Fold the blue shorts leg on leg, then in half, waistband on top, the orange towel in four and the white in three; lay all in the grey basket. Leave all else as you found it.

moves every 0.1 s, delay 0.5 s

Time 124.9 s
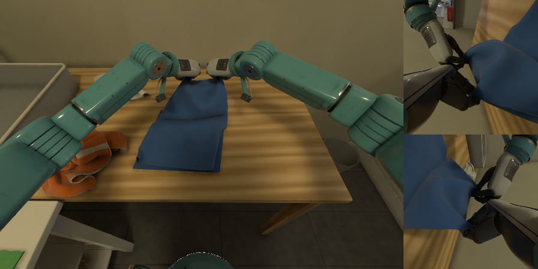C552 R515595387517574565406493532000t514537624i522551626m502549626e580560298 L486596387485574566405507470001t514467625i522451625m508451626e425571296 E500553

R500511466 L500511467501501501500
R500512463501500499500 L499512465
R501512463501500498500 L499513464501501501500
R501512465 L499513466
R501513469 L500513469500501501500
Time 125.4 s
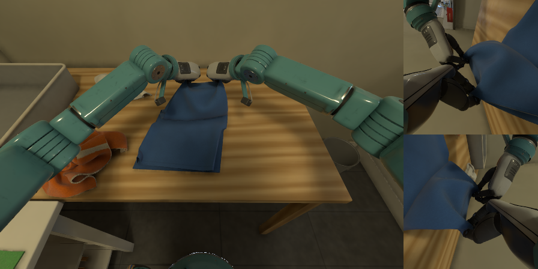C552 R515597384517574565406493532000t514537624i522551626m502549626e583561297 L485597384485574566405507470001t514467625i522451625m508451626e422573294 E500553

R501513473500499499500 L500513474e489510488
R501513475 L499513476500500502500
R500514477 L499514478
R501514478500500499500 L500514478500501501500
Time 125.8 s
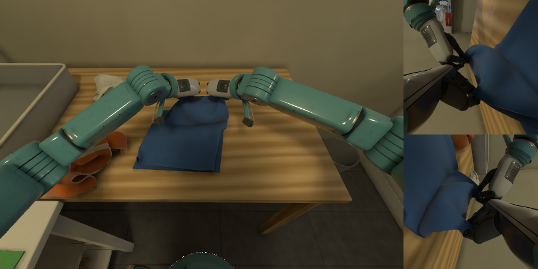C552 R515601369517572567405494531000t514537624i522551626m502549626e590567291 L485601369485572567404506471001t514467625i522451625m508451626e415581287 E500553

R501515478 L499516479
R501516479e505508490 L499516480
R501515481500500499500 L500515481501500501500
R501514482 L500514483
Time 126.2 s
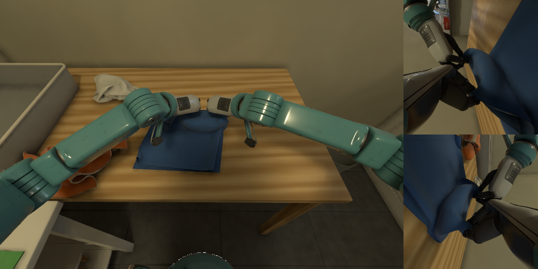C552 R515606356517572567405495530000t514537624i522551626m502549626e595572286 L485606357484572568404505472001t514467625i522451625m508451626e411586281 E500553

R501513484501499499500 L499513485500501501500
R501513487 L499512487500501501500
R501510490 L500510490
R501508493500500499500 L500508494
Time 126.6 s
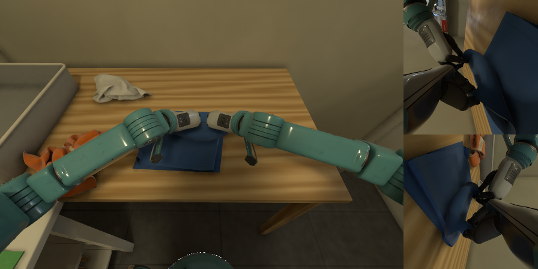C552 R515612347518572568405495530000t514537624i522551626m502549626e597577281 L486613348484572568404505473001t514467625i522451625m508451626e409590275 E500553

L499505497
hold
hold
hold
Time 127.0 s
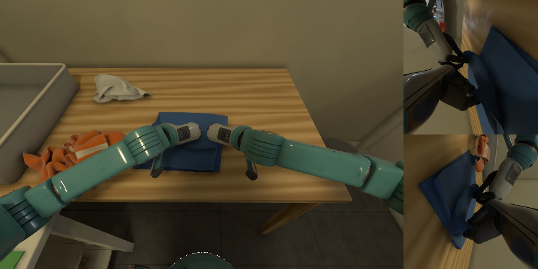C552 R515618340517571569404495529000t514537624i522551626m502549626e598581277 L486618342484571569404504473001t514467625i522451625m508451626e407594270 E500553

hold
Rt504525489i497481491m502493495 Lt503473489i497516492m497509495
R502500500t503507497i499498498m502506499 L499500500t502490496i499497500m496496498
R503500499t502487500i499517500m501523501 L498500499t501509499i500479501m497481500
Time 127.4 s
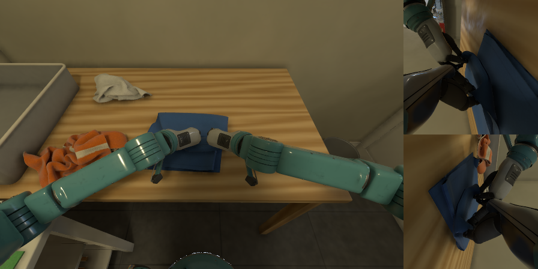C552 R515620338518571569404496529000t514537624i522551626m502549626e598582276 L486620340484571569404504473001t514467625i522451625m508451626e407595268 E500553

R503500498t501479500i500525499m501525500 L497499498t501517500i500476500m498478500
R502499496t501476501i499525499m501521500 L498499496t501521501i499478499m499480500
R501499495t500486500i500514499m501511499 L498499496t500512501i499487499m499486500
R502499495t500495500i499504500 L498499495t500504500m500493500
R502499495t500501500i500499500m500501500 L497499495m500497500
R503498494498500500500 L497498494499500500500t500499500
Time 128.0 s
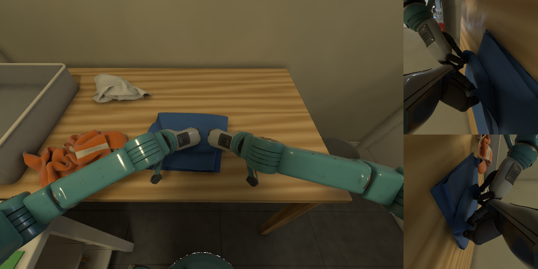C552 R516620338518571569404496529012t515534624i521559626m503561626e599582276 L485620340484571569404504473013t515468623i522441626m505441625e407595268 E500553

R503497492497500500500 L497497492497500500500
R503497490497500501500 L497497490497500499500
R502497487497500501500 L497497489497500499500
R503496486497500501500 L496496487497501499500
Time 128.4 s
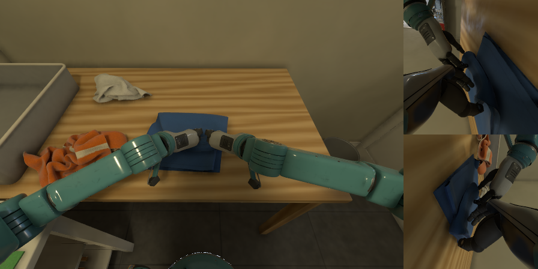C552 R517619336518570569404496529047t515516624i521578625m504577625e600582275 L484619338484571569404504474046t515484624i521423625m504423625e405595267 E500553

R504495486497500501500 L496496486496500499500
R504495487496500501500 L496495486496500499500
R504495488496500501500 L496495487497500499500
R505495491497500501500 L495495490497500500500
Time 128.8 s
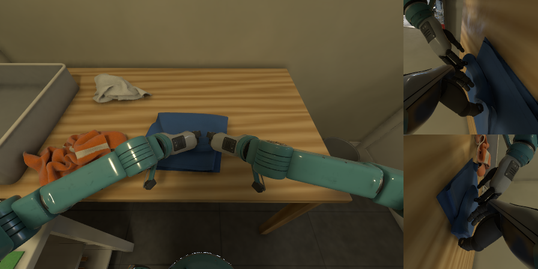C552 R518618332517573566404496529045t515517624i521577625m504577625e602581274 L483618334485573567404504473046t515484624i521423625m504423625e403594266 E500553

R505494493497500501500 L494494493496500500500
R507493496496501502500 L493492495496499498500
R508491498495503502500 L491492496495497497500
R510490498494504502500 L489491497494496498500
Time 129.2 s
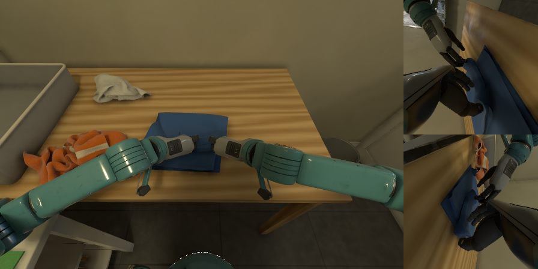C552 R520616326516577562404496529045t515517624i521577625m504577625e604580272 L481616328486577563404504474046t515484624i521423625m504423625e400593264 E500553

R512489498494504503500 L487488499494496498500
R514488499495504503500 L486487499494496497500
R515488499494504502500 L485487499495496497500
R514487500494504502500 L486488499495496498500
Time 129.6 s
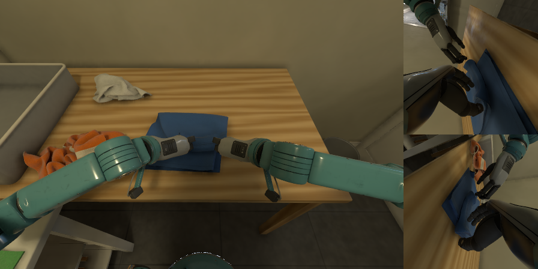C552 R522614323515580558405496530045t515517624i521577625m504577625e608577271 L478614325487580558404504473045t515483624i521423625m504423625e398592264 E500553

R513488500495504503500 L487489499494496498500
R512491501495504503500 L489491500494496498500
R509493501495504502500 L491492500495496498500
R505496501496503501500 L495496500497497498500
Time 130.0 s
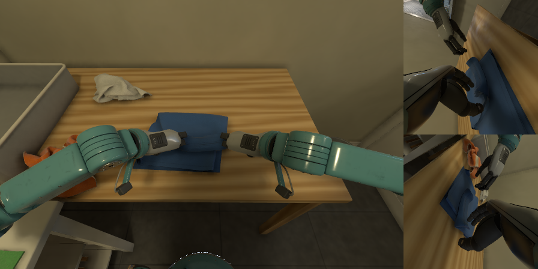C552 R527609322515585550407495536045t515517624i521577625m504577625e611573270 L473609324487585551406505467045t515483624i521423625m504423625e394588264 E500553

R502499500e502495501
L500500500
hold
R499500502500500501500t500503500i500498500m500497500 L501500502t500497500i500502500m500503500
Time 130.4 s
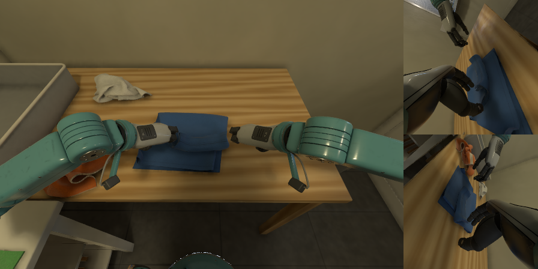C552 R533605322514589542409495542045t515517624i521577625m504577625e616568269 L468605323487589543408505461045t515483624i521423625m504423625e390585265 E500553

R496500510499501502500t500505500i500495500m500495500 L503500510498499499500t500495500i500505500m500505500
R493500519497503503500m500495500 L505501519496497497500t500495500
R490500527496504504500t500504500i500495500m500495500 L508501527496496496500t500495500i500504500m500505500
R488501531496504504500t500504500i500496500m500495500 L510501531496496496500t500496500i500504500m500505500
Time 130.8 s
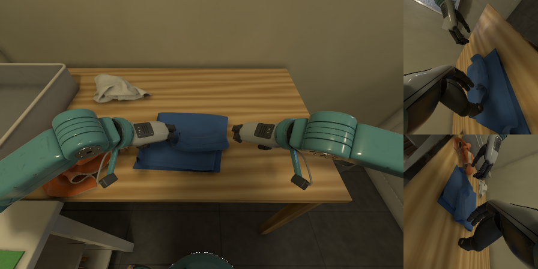C552 R534604322515591540410495544045t515517624i521577625m504577625e616566269 L467604323487590541409506459045t515483624i521423625m504423625e390584265 E500553

R487501533497503504500i500496500m500495500 L511501533496496496500t500496500i500504500m500505500
R486501533497503504500t500504500i500496500m500495500 L511501533497496496500t500496500i500504500m500505500
R485501530497504505500t500504500i500496500m500495500 L512502529497497496500t499496500i500504500m500505500
R485503526497504505500t500504500i500496500m500495500 L512502526497497496500t499495500i500504500m500505500
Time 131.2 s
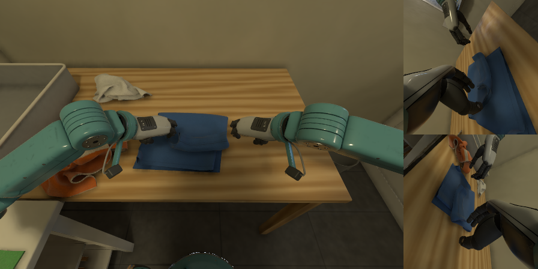C552 R532605327513592537412494547036t515521624i521572625m504572625e614567271 L468605328488592537410506456037t516479624i521427625m504428625e392584267 E500553

R485505522497503504500t500504500i500496500m500495500 L513505522498497496500t500495500i500504500m500505500
R485508519498502503500t500504500i500495500m500495500 L514509519498497496500t500495500i500504500m500505500
R484513517499502503500t500504500i500495500m500495500 L514514516498498497500t500495500i500504500m500505500
R485518515499502503500t500504500i500495500m500496500 L514517514499498497500t500495500i500504500m500504500
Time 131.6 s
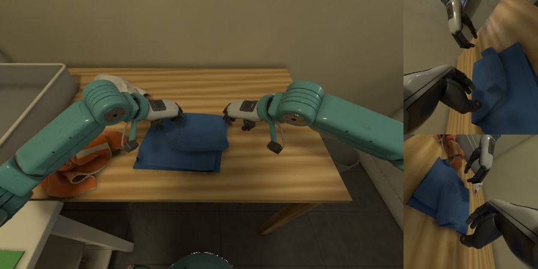C552 R526605341509595531415491551027t515525624i521568625m504566625e606568279 L473605342492595531413509451027t516475625i521432625m504434625e400585275 E500553

R488519511499502503500t499504500i500495500m500497500 L511518511499498497500t500495500i500505500m500503500
R491518507499502503500t499504500i500496500 L508518507499498497500t500496500i500505500
R494517503t500504500 L505517503t500498499i500501500
R497516500t500503499i500498499m500499499 L503516500t501491497i500505498m500503499
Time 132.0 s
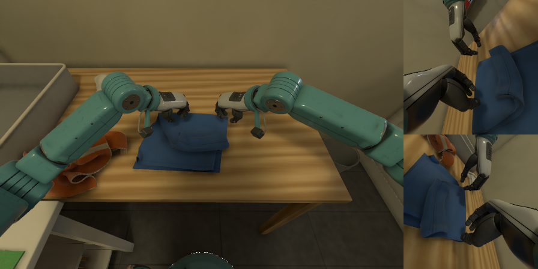C552 R519608350505596527417489555017t516530624i521562625m504560625e598570285 L479608351496596527416511447016t515469625i521437625m504440625e408585280 E500553

R499515498t501509497i500494498m500497498e500504498 L501515498t500499500i500502500m499500500
R499515497t500501500i500499500m500499500 L500515497m500499500
R500512498t500505499i500497499m500499500 L500512498m500499500
R500509497t501508497i499495498m500498499 L500509497
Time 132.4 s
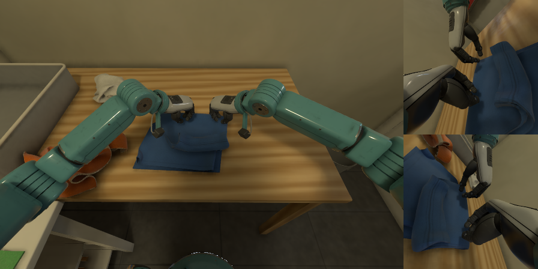C552 R514616354501597525420486558007t515534624i521557625m504556625e592574286 L484616355499597525418514444006t515464625i521442625m504443625e414587281 E500553

R500504493t500498501i500503501m500501501 L500504493
R500501489m500502501 L500501489
R500499484 L500498485
R500498481 L500498481
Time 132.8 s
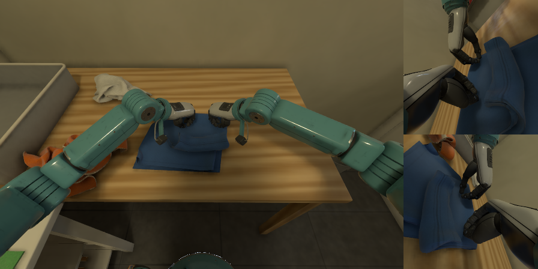C552 R514622353501597525420486558000t515539623i521554625m504555625e591576285 L484622354499597525418514444003t515462624i521444625m504444625e415590279 E500553

R500498479 L500498478
R500498477 L499498477
R500498477 L500498477
R500498477 L500498477
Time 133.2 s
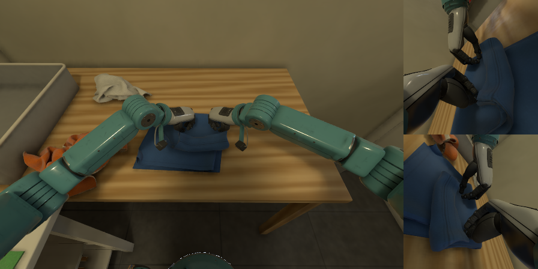C552 R513623350501597525420486558002t515539624i521556625m504556625e592578284 L484623350499597525418514444003t515462624i521444625m504444625e414591277 E500553

R499498477 L500499477
R499499476 L499499476
R499499475 L500499475
R500499474 L500498474
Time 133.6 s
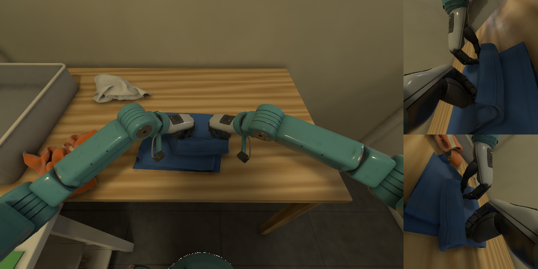C552 R514623341501597525420486558004t515538624i521557625m504556625e595580280 L484623341499597525418514444003t515462624i521444625m504444625e410593272 E500553

R500499475 L500499475
R500499476 L500499477
R500499480 L499499481
R500499485e504500496 L500499485
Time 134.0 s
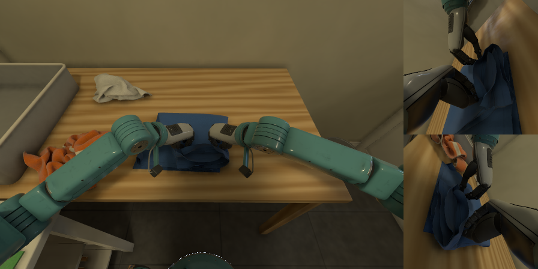C552 R513622331501597525420486558004t515538624i521557625m504556625e598582276 L484622331499597526418514444003t515462624i521444625m504444625e407595267 E500553

R499500492 L500500491
hold
hold
R500500500
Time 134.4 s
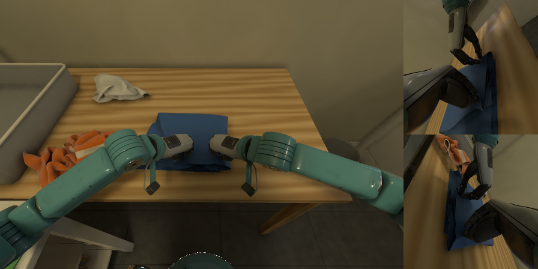C552 R513621320501597525420486558004t515538624i521557626m504556625e601584272 L484621321499597525418514444003t515462624i521444625m504444625e404597262 E500553

hold
R501499501499501500500t500497500i500502500m500503500 L499499502499499500500t500503500i500497500m500497500
R502493506498505500500t500491500i500508500m500508500 L495493507498497500500t500509500i500491500m500492500
R504486512497509500500t500486500i500513500m500512500 L491486513497494500500t500514500i500486500m500487500
R505480519496511500500t500483500i500517500m500513500 L487481519496493500500t500517500i500483500m500486500
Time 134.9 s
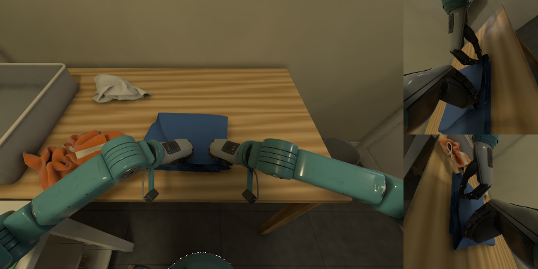C552 R513621318501597525420486558004t515538624i521557626m504556625e601584271 L484621318499597525418514444003t515462624i521444625m504444625e403598259 E500553

R506479524495512500500t500486500i500514500m500514500 L485479523495492500500t500514500i500486500m500486500
R504482526495512500500 L484482526495492501500
R503487527496512500500 L485487527495492501500
R501493529496512500500 L486493529495492500500
R499498530495513500500 L487498531496491500500
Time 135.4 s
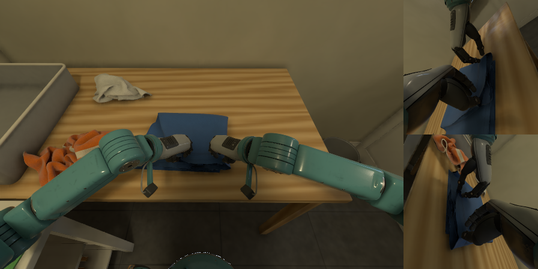C552 R514618320503597522424488564018t515530624i521563625m504563625e600584272 L482618321498597523421512440018t515469624i521437625m504437625e404597262 E500553

R497501532495514501500 L488501534496490500500
R496501534495514501500 L489501536495490500500
R495501535496514500500e475493517 L490501536495490500500
R494502534496514500500e474491517 L491502536495490501500
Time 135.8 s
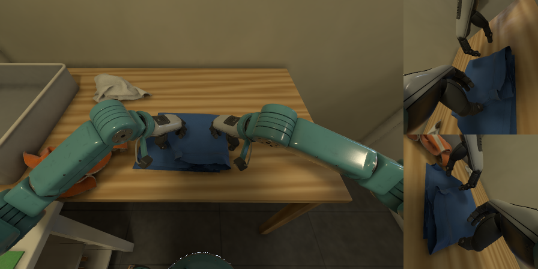C552 R516611330506599515436492576045t515517624i521577625m504577625e595581279 L475611331495599515428507431045t515483624i521423625m504423625e405592270 E500553

R495502532496514501500 L493502533496490501500
R496502529495514501500 L495502530496490500500
R496504525496513501500 L498505527496491499500
R497507523498511502500 L499507524497493499500
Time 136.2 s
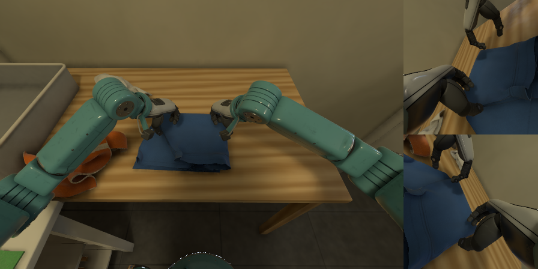C552 R515611343507600506452498588046t515517624i521577625m504577625e586580286 L470611345494600507438502421046t515483624i521423625m504423625e409589277 E500553

R498510521498511502500 L500509522498493499500
R498511519498511502500 L499511520498493499500
R497511516498510502500 L499511517497494499500
R498509512498509502500 L500509512498494499500
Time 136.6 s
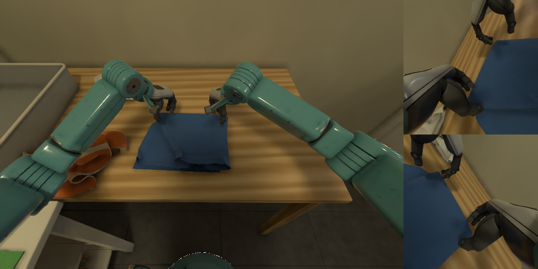C552 R513612356507600497472505596046t515517624i521577625m504577625e575576292 L467612358493600498450495413046t515483624i521423625m504423625e416584284 E500553

R499505506499506501500 L501505506499496500500
L500502502
hold
hold
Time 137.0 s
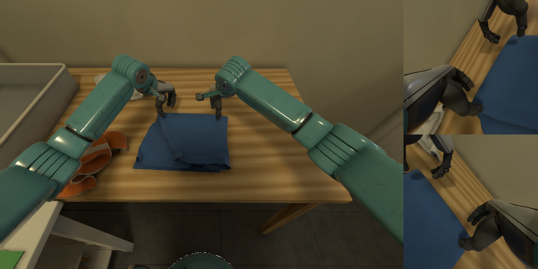C552 R512616365503600491488509599046t515517624i521577625m504577625e566574295 L467616368495600493460492409046t515483624i521423625m504423625e422581289 E500553

hold
hold
L499500500
hold
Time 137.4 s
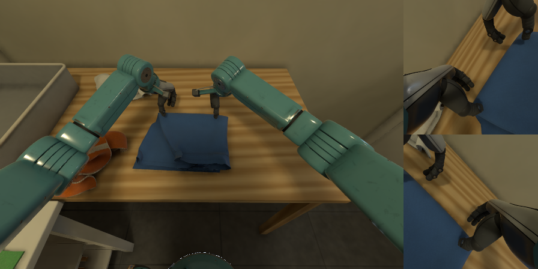C552 R511618368500599489496511599046t515517624i521577625m504577625e562574296 L467618371496599490465489407046t515483624i521423625m504423625e425580291 E500553

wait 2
R500503500 L500503500
R500506500 L500506500
R500509500 L500509500
R501510500 L500510500
